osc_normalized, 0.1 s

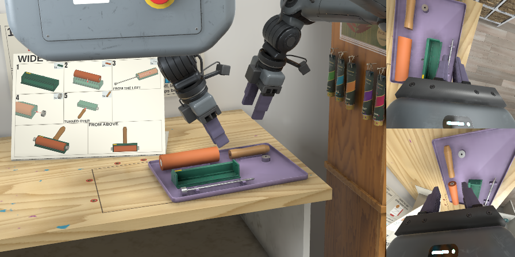R 490 -254 992, 26 29 -92, -90 -27 -34, 52. L 346 -159 968, 13 -42 -90, -96 -29 0, 17. Base. Camera -947 -81 1444, 94 -1 -33, -3 -100 -4

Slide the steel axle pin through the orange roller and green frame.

[0.000, 0.000, 0.000, 0.000, 0.000, 0.000, -0.11, 0.001, -0.004, -0.030, 0.000, 0.000, 0.000, 0.65, 0.000, 0.000, 0.000]
